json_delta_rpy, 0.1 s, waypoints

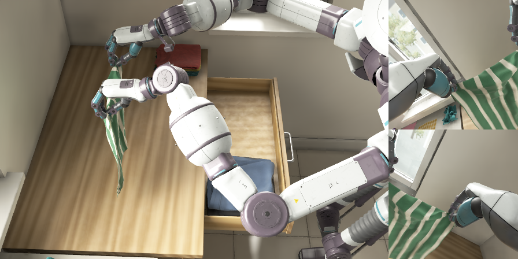R 924 -192 587, 43 0 -90, 90 -3 43, 0, tips 24 52 151, 32 70 155, 6 65 152. L 931 43 584, 43 0 -90, -90 3 -43, 0, tips 22 -53 151, 28 -70 154, 6 -65 152. Base. Camera 682 1061 1618, -1 -67 -74, -100 1 1

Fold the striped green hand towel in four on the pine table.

{"right": {"position": {"x": 4.5, "y": -0.5, "z": -14.1}, "rotation": {"roll": 0.0, "pitch": 0.4, "yaw": 0.3}, "thumb": {"thumb_x": 1.8, "thumb_y": 25.6, "thumb_z": -12.3}, "index": {"index_x": -2.4, "index_y": -20.7, "index_z": -8.6}, "middle": {"middle_x": 0.9, "middle_y": -4.8, "middle_z": -2.7}}, "left": {"position": {"x": 4.0, "y": -0.2, "z": -14.1}, "thumb": {"thumb_x": 3.2, "thumb_y": -26.1, "thumb_z": -12.1}, "index": {"index_x": 0.5, "index_y": 20.1, "index_z": -8.2}, "middle": {"middle_x": 0.8, "middle_y": 5.0, "middle_z": -2.1}}, "base": {"forward": 0.0, "left": 0.3, "turn_left": 0.0}}
